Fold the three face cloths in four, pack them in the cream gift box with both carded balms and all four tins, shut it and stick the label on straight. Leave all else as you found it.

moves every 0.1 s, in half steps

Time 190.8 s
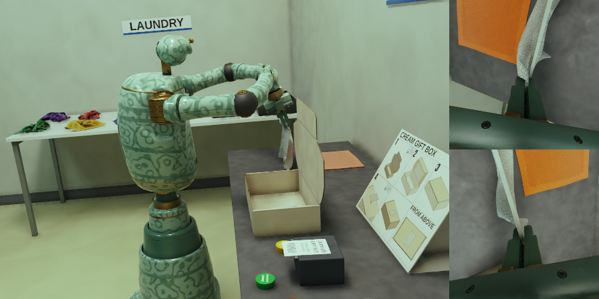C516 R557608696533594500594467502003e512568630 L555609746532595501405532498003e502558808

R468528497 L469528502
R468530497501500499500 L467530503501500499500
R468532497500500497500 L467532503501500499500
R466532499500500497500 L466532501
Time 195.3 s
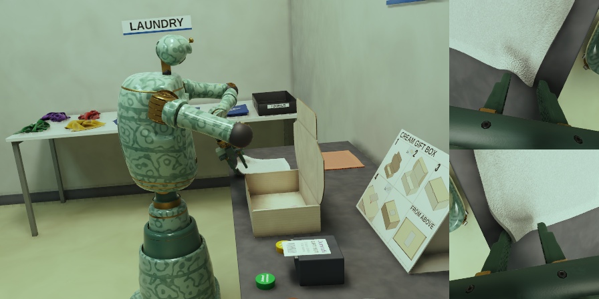C516 R506650695540591501591460502039e506595625 L505650746540592502408540498039e499584813

R500450500498500513506 L500452500500500511506
R518448505499500520500 L520448498499500520500
R532446506500502524505 L534444496499500523505
R542448507500502524500 L544448495498500524500
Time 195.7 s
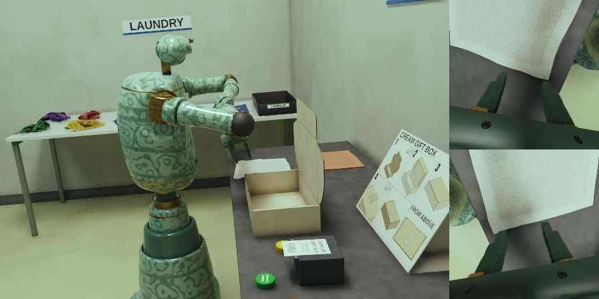C516 R511639696527596501596473501050e508585624 L510639745527596501404527498050e499573815

R546456506500500524500 L548456494498502524500
R552468506499500523500e503486500 L554466494498502524500
R554476505498500521500e504494504 L554474494498500521500
R552482504499500520500 L554480494501500518500
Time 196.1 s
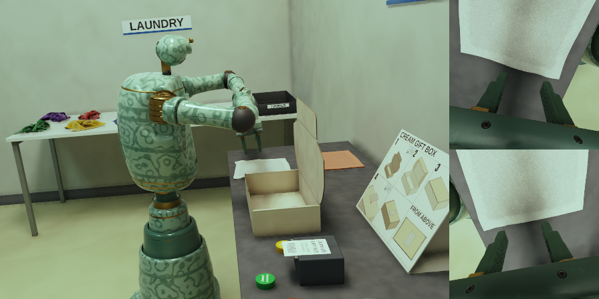C516 R522632697510599500599490501050e509581624 L521633744510599500401510498050e499568815

R552486504501500516500 L554484497501500516500
R552490501499500514500 L551490496499500514500
R548494502500500511500 L547494498498500513500
R528498501501500507500 L528498498
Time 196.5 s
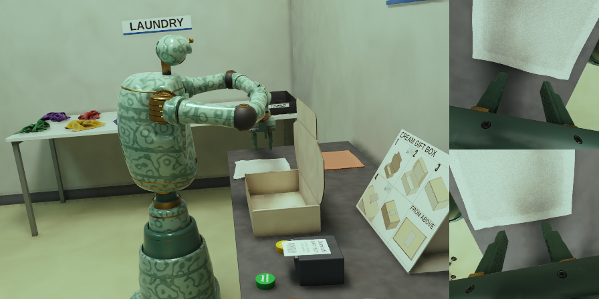C516 R532630697500600500600500502050e510580627 L531631744500600500400500499050e502568810

hold
R499498499
hold
hold
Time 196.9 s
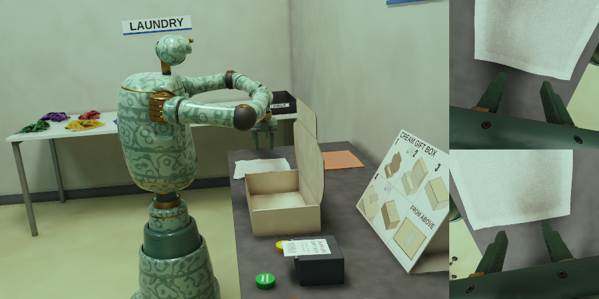C516 R532630697500600501600500501050e510580627 L532631743500600500400500499050e502568809

hold
hold
hold
L500500500
hold
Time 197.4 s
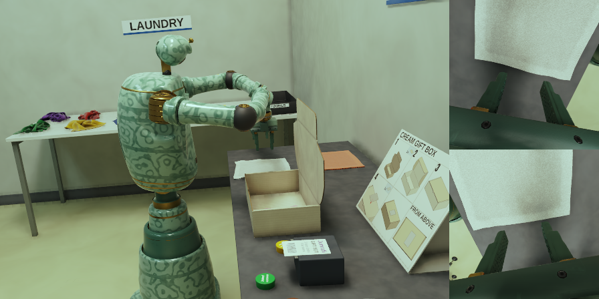C516 R533630697500600501600500501050e510580627 L532631744500600500400500499050e502568809

hold
hold
R496520501 L497520497
R494542503499502499500 L497542497501502501500
R491560502499504499500 L497560497
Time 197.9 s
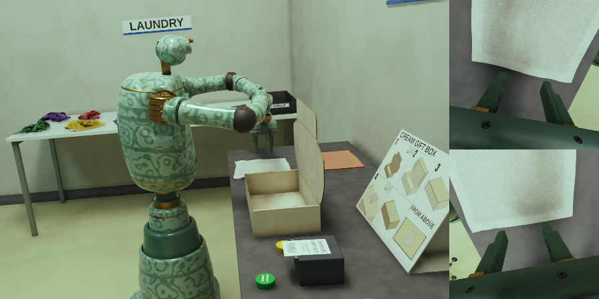C516 R532635697500600500600500501050e510583628 L531635743500600500400500499050e503571808

R490566501500504500500 L499566496500504500500
R490568501500504500500 L497568494
R490566501 L497566494499504499500
R490560501499502499500 L496560496
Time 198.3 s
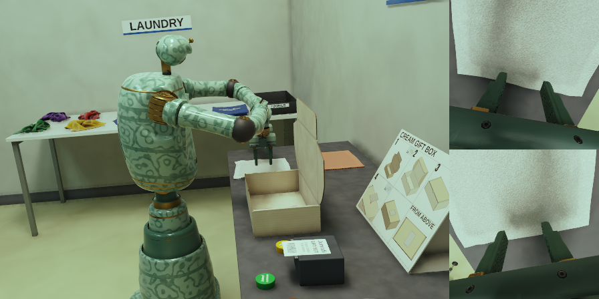C516 R530649698500600500600500498050e508592628 L531650742499600500400499502050e503580807

R491552502500504500500 L497550497500502500500
R496530501e491526502 L497528497
hold
hold
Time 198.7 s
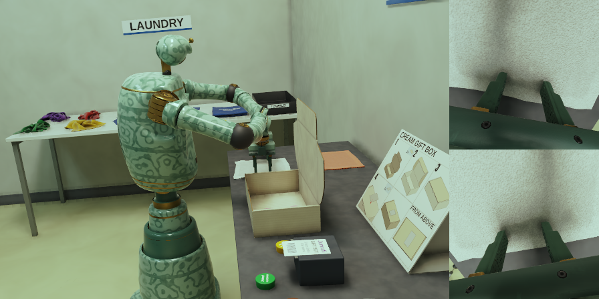C516 R529656698500600500600500496050e507597629 L531657741499600500400499503050e503585806

hold
hold
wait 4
R497500500
R497502500 L499502501
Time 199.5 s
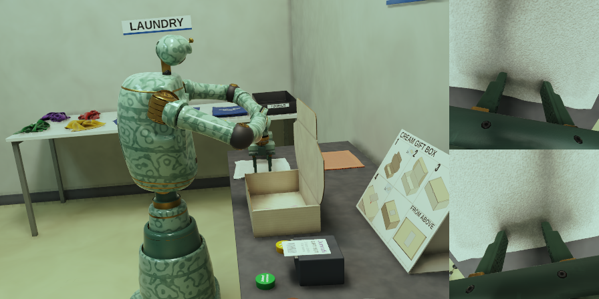C516 R529656698500600500600500496050e507597629 L531657742499600500400499503050e503585806

R499504499 L499504501
R500506500 L500506500
R500506500 L500504500
R500504500 L499504499
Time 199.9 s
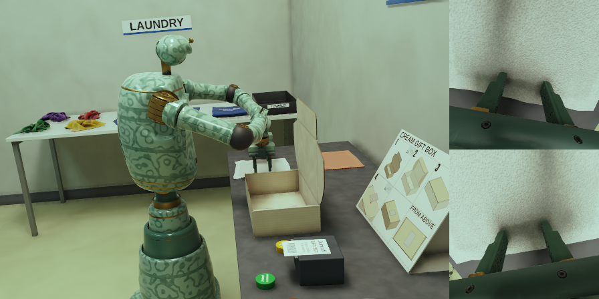C516 R529658698500600500600500496050e506598629 L531658742499600500400499503050e503585806

R500504500 L497504500
R499504501 L500506500
R497506500 L500504500
R499506499 L500504500
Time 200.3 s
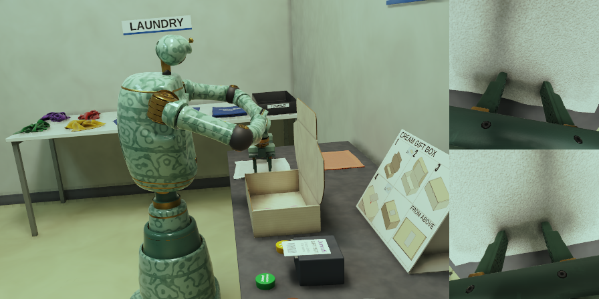C516 R529658698500600500600500496050e506598629 L531659742499600500400499503050e503586805

hold
L500504500
hold
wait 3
R499506499499500501492 L500504500500500500493
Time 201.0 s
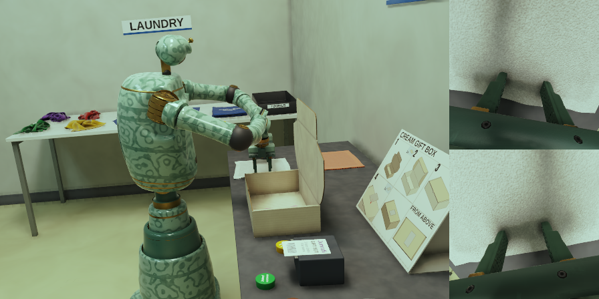C516 R529658698500600500600500497046e506598629 L531659742500600500400500503050e503586805

hold
R500504500
L497504500
R499504499500500500495 L497506500500502500494
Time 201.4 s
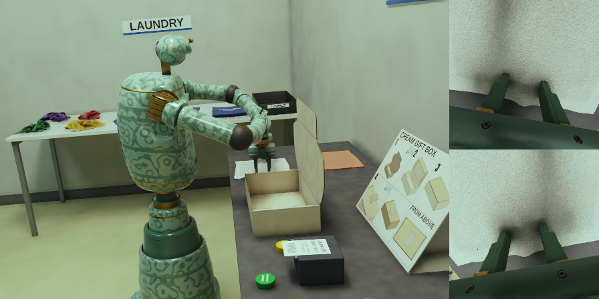C516 R529658698500600500600500496038e506598629 L531659742500600500400500503037e503586805

hold
R499506499500500500493 L499504501500500500493
hold
R499504499499500501494 L500504500500500503494
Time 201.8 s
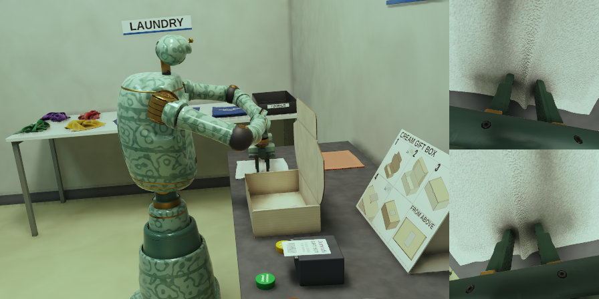C516 R529658698500600500600500497025e506598629 L531659742500600500400500503025e503586806

hold
R500506500500500500494 L499506501500500500494
hold
R499504499500500500493 L497504500500500500493
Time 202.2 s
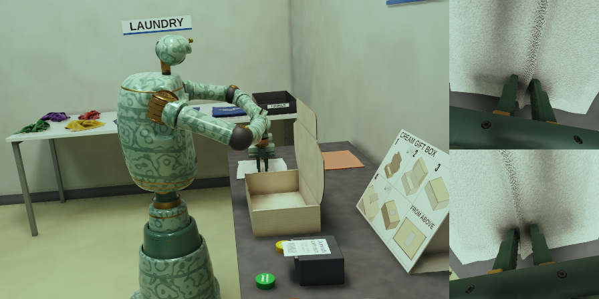C516 R529658698500600500600500497014e506598629 L531659742500600500400500503014e503586806

hold
R499504499500500500493 L500506500501500501493
R499504499500500500493 L500506500501500501493
R500506500 L500504500500500500500
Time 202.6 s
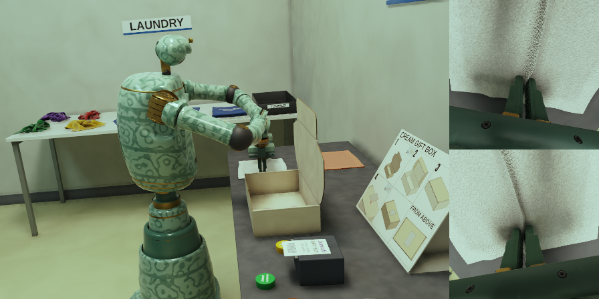C516 R529658698501600500600499497006e506598629 L531659742500600501400500503006e503586805

hold
L500506500
L500506500500500500490
hold
L500504500
hold
R500504500
L500506500
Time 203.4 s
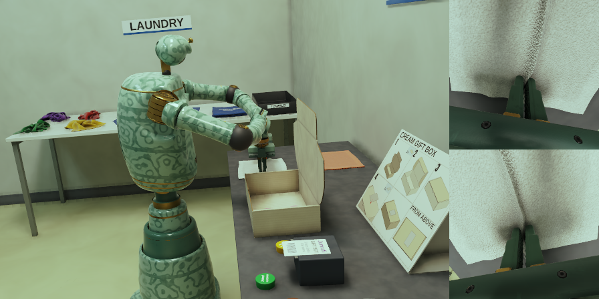C516 R529658698501600500600499497006e506598629 L531659742500600501400500503004e503586805

hold
hold
R500506500 L500504500
hold
hold
L500506500
hold
R500504500
hold
L500504500
R500506500
hold
hold
R500504500 L500506500
hold
hold
R500506500
hold
L500504500
hold
R500504500
L500506500
hold
hold
hold
R500506500
L500504500
hold
hold
R500504500 L500506500
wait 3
R500506500 L500504500
hold
hold
R500504500 L500506500
hold
hold
R500506500
hold
L500504500
hold
hold
R501488499499498501500 L499488501499498501500
R504472499500496503500 L499472501
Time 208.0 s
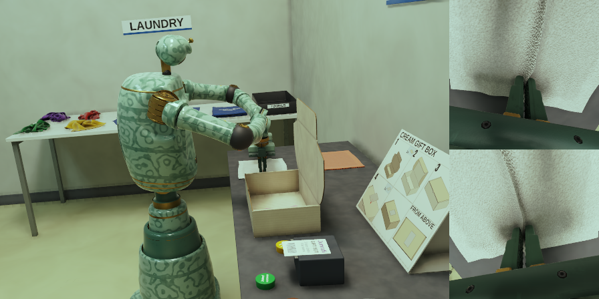C516 R530657698500600499600500498006e506598629 L531657742500600500400500503004e503586806

R508462500501496501490 L501460501500496500500
R510458499500496500500 L500456500500494500500
R510452499500496500500 L500452500
R511448500500494500500 L501450501501496501500
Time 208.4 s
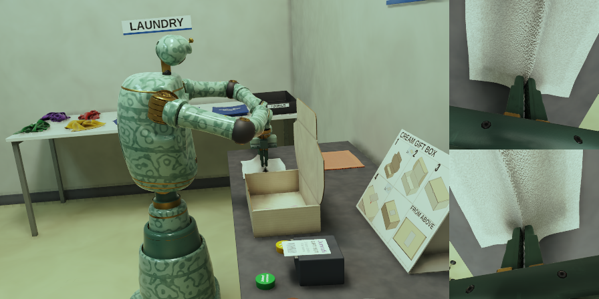C516 R532647698500600500600500501005e508592629 L531648742500600500400500500004e503580807

R514442501 L506442500
R517436501 L510436499500498500500
R520432501 L516432499
R523434501 L523432501
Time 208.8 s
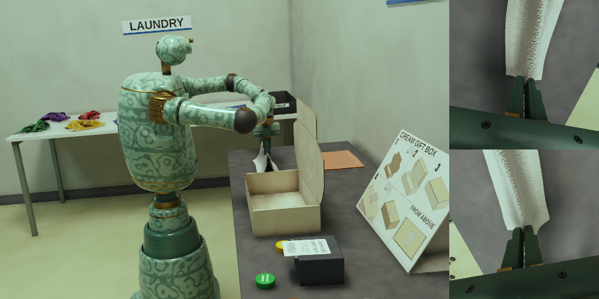C516 R536634698500600500600500502005e511583629 L534634742500600500400500498004e504572807

R525444501 L528444501
R530460500 L533460500
R534480501 L535480500
R538492500 L538492500
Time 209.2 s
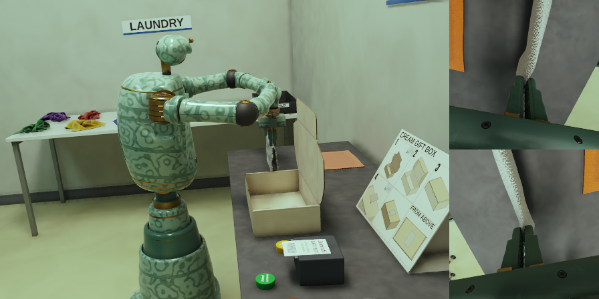C516 R542627698499600500600501502004e512577632 L541627742500600500400500498004e505567805

R542498502 L542500502
R545500502 L545500502
R545500502 L545500502
R541500500 L541500500
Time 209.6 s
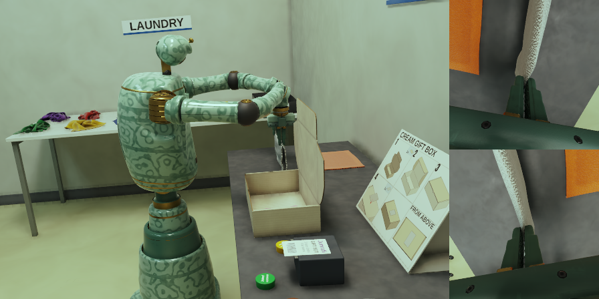C516 R552627698499600500600501502004e513577636 L551627742499600500400499498004e507568800

R525500501 L526500498
hold
L500498500
hold
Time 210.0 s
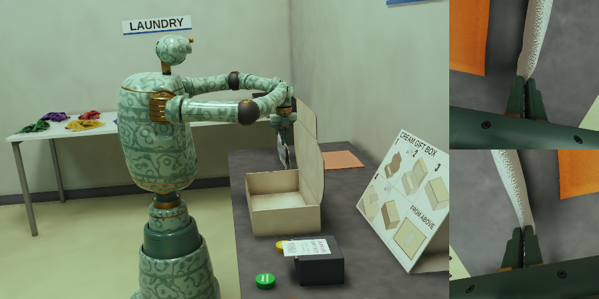C516 R554627698500600500600500502004e513578638 L553627742500600500400500498004e507568798

R499498499
R499500499 L497500500
R492504500501500499500 L492504500
R483510499502500496500e496516487 L484510501500500497500
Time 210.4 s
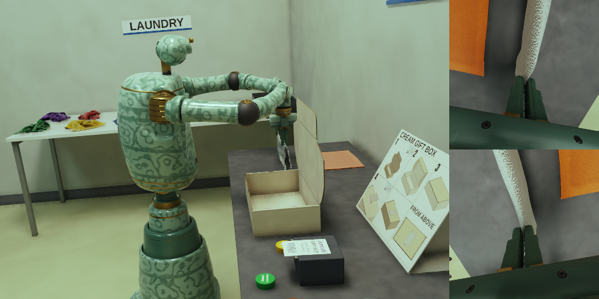C516 R553628698501600500600499502005e513578637 L552628742500600500400500498004e507569798

R480514499500500494500 L480514499499500496500
R479516498500500494500 L479516501497498494500
R480516499500498494500 L479518501500498494500
R477518499500498494500 L479518501500500494500
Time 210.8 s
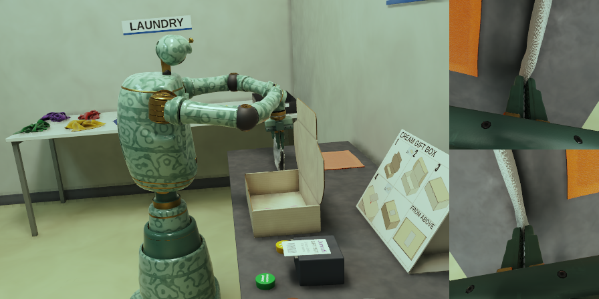C516 R549631698505600500600495502004e512581634 L548632742505600500400504498004e506570802

R477520499500500492500 L477518499500500492500
R475520499500500489500 L475520499500500489500
R473522500500500489500 L475522499500500489500
R475522499500500489500 L475524499500500489500
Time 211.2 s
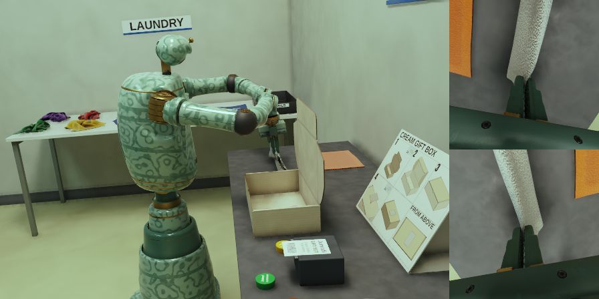C516 R544636698513599501599487502004e510585630 L543636742512599500401512498004e504572806

R475524499500500489500 L473524500500500489500
R472526499499500487500 L473524500501500486500
R472524499501500486500 L473524500501500486500
R472524499501500486500 L470526500501500486500
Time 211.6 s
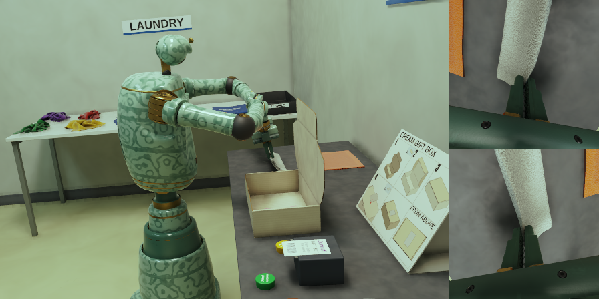C516 R538641698522598501598478502004e509588627 L537642742522598500402522498004e502575809

R472526499501500486500 L472526499501500486500
R473526500499500487500 L475526499501500486500
R473524500501500486500 L473526500499500487500
R475522499501500486500 L473522500499500487500
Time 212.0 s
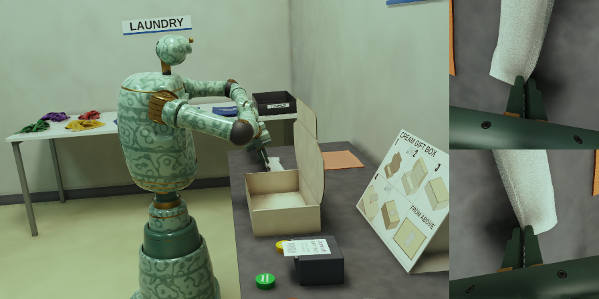C516 R533647698531595501595469502004e507592625 L532647742531595500405531498004e501579811

R475522499500500489500 L475522499502500487500
R476520498500500489500 L477520499502500487500
R477520499500500489500 L477520499500500489500
R480518499500500489500 L479520501500500489500
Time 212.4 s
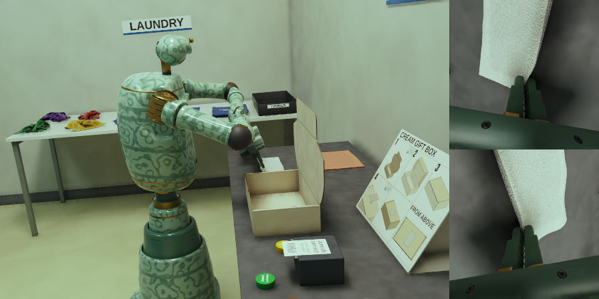C516 R528651698539592501592461502004e505597624 L527652742539592500408539498004e500583812

R482516501499500490500 L482518501500500489500
R480516499499500490500 L482516501500500492500
R482516501499500490500 L482516501500500492500
R483516499500500492500 L483514499500500492500
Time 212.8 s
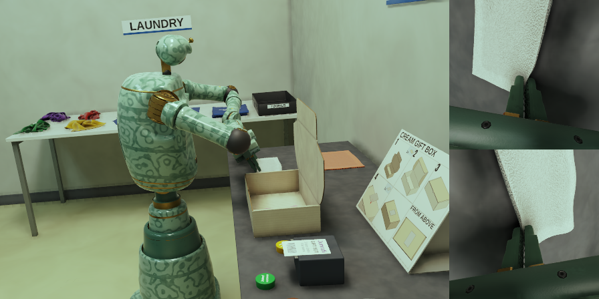C516 R524655698545589501589455502004e504600625 L523656742545589500411545499004e499587812

R489508500500500494500 L489508500
L496502498500500497500
hold
hold
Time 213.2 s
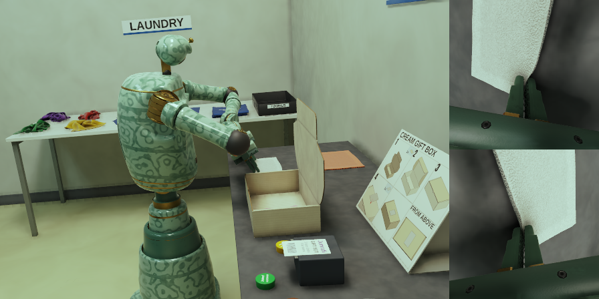C516 R523656697547588501588453502004e503601625 L522656742546589500411546499004e499589811

R499498499501500499510 L499498501500500500510
R497498500501500499518 L497496500500500500518
R497496500500500500500 L497496500
R497496500 L497496500
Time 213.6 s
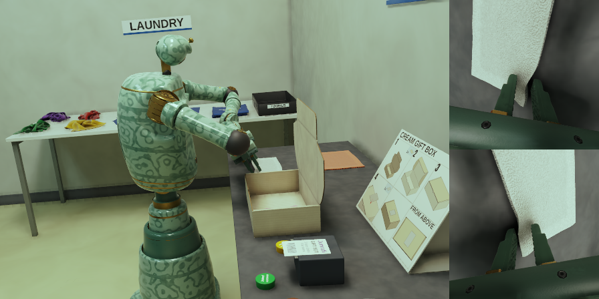C516 R523655697547588501588453501022e503601624 L522656742546589500411546499022e499588811

L497496500
hold
hold
hold
R483482499500500500507 L484482501500500500507
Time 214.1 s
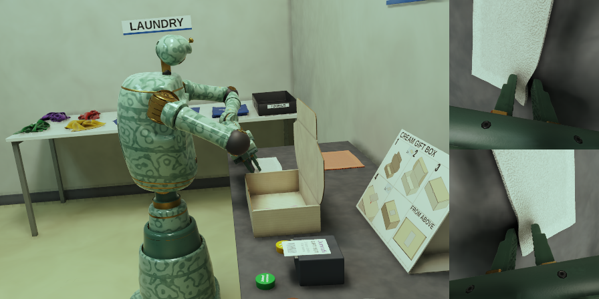C516 R523655697547588501588453502022e503601624 L522655742546589500411546499022e499588811

R470464500500500500512 L470466500500500500510
R476456503503508506500 L476460503500500506500
R490460504505516512505 L491464508501500513500
R501460507505520514500 L502464517501500516500
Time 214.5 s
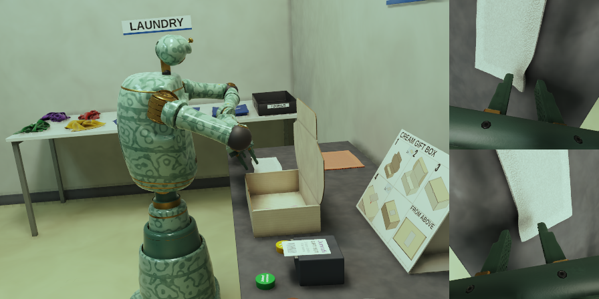C516 R519647698543590501590457496039e506596625 L518648742543590500410543499032e499583813

R505460509506520516505 L506464524499498517505
R505460512508522517500 L507464531501500518500
R505462512508524517506 L508468539501500521503
R505466514508526517500 L510472540501500521500
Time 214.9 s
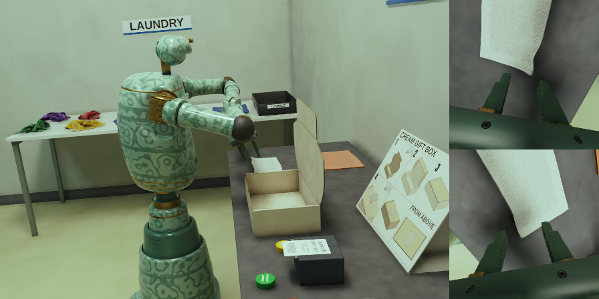C516 R520639700532595499593469479050e509589628 L519641749530595501405530498040e496576819

R506472516508526517500e509482513 L510478540499500520500
R506478516508530514500 L510486537499500514500
R505484514505534509500 L511490536500500508500
R505484514505538506500 L513492534500500506500
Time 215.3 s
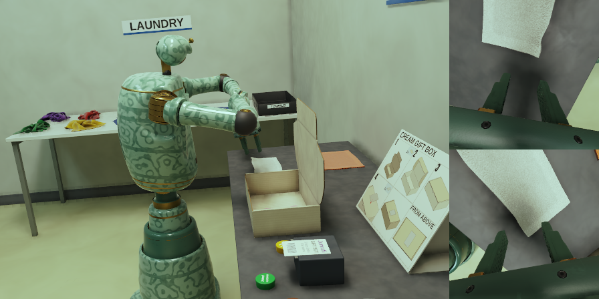C516 R521634703522598499588480457050e511584631 L522638757519598500402519498040e491573825

R505484514505538506504 L511492536500500506503
R506484516505538506500 L510494534501500507500
R505486517504538507500 L510494534501500507500
R506488516504538507500 L511494536500500506500
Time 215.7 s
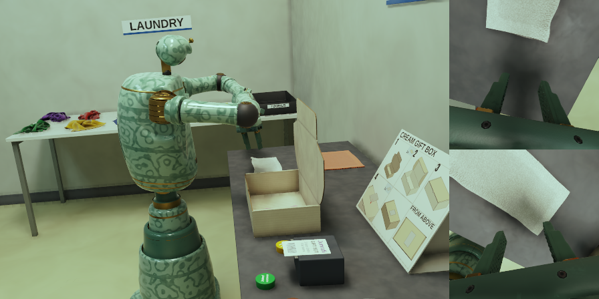C516 R522631707516599497573486433054e513578635 L524636764514599500401514499043e487572830

R505488517505538506503 L513494534500498506500
R504488516505538506500e503488519 L510494532500498506500
R504490516503536506500 L509496530500500506504
R504492516503534506500 L509496530500500506500
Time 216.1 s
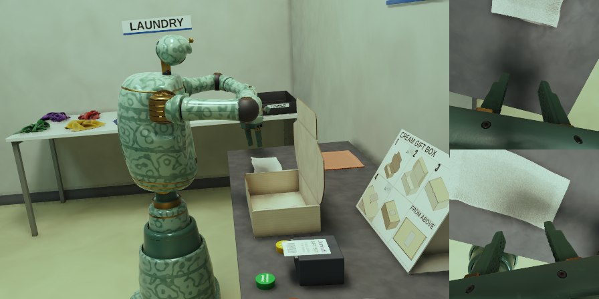C516 R524629710511599496553491415057e514575639 L527635771510600500401510498047e484572833

R504492516504534504500 L510496529500500506500
R502494517504532504500 L509496527500500506500
R502494514504530504503 L509498524500500506500
R502496514504528504500 L508498523501500504500
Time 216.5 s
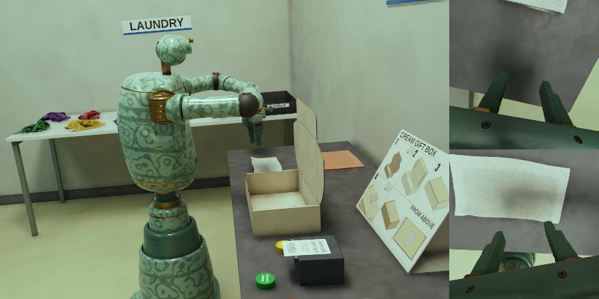C516 R524628713506600497531495405060e514572643 L529635777505600500400505498047e482571834

R502496514504528504500 L506498521501500504503
R499496514504526504500 L505498520501500504500
R501496513504524504500 L506498519500500503500
R501498513504524504500 L505498517500500503500
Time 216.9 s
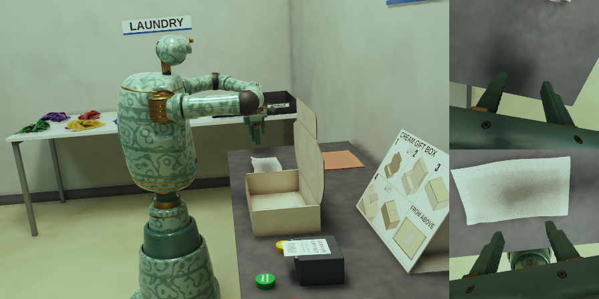C516 R525627716502600499513498401060e515570645 L530635782503600500400503498050e481571835

R501500513503522503500e501504510 L505498517500500506500
R500500508501514501500
L500500503
hold
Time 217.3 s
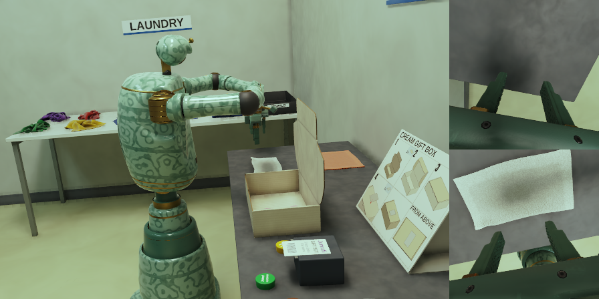C516 R525627718500600500502500400060e515570646 L531635784500600500400500498050e481571835

hold
R500522500
R499546501
R500564503
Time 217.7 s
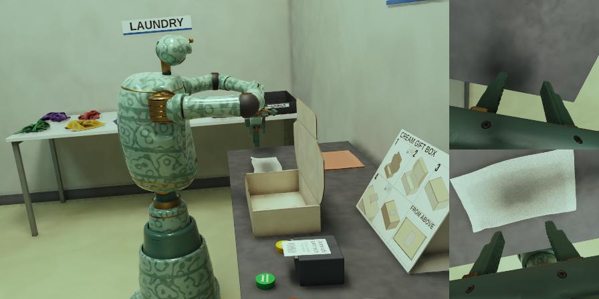C516 R525632718500600500502500400060e515574646 L531635784500600500400500498050e481571835

R501572504
R501576504501500501500
R500576503
R500566503500500500500
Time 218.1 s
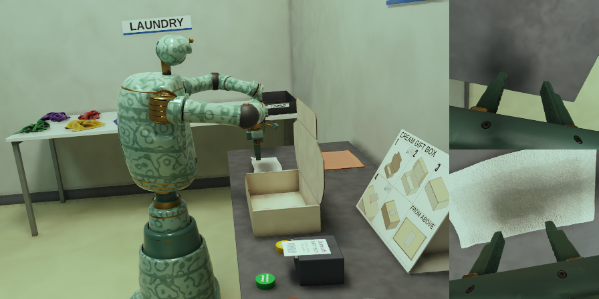C516 R526648719499600500502500400060e514584648 L531635784500600500400500498050e481571835

R500554503
R500532503
hold
hold
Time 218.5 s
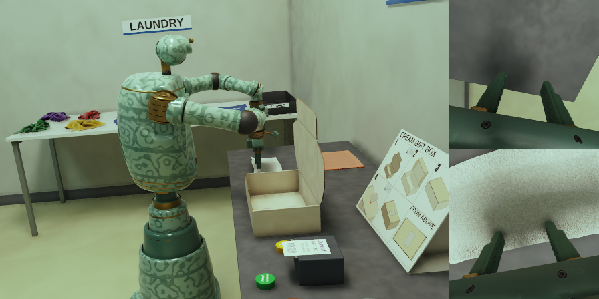C516 R526655720500600500502500400060e513589649 L531635784500600500400500498050e481571835

R499498499
hold
R499502499
R500504500
R500506500
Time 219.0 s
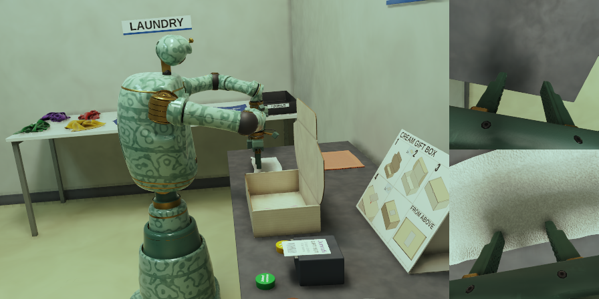C516 R526656720500600500502500400060e513590649 L531635784500600500400500498050e481571835

R499506501
R497506500
R499506499
R499506499500500500503
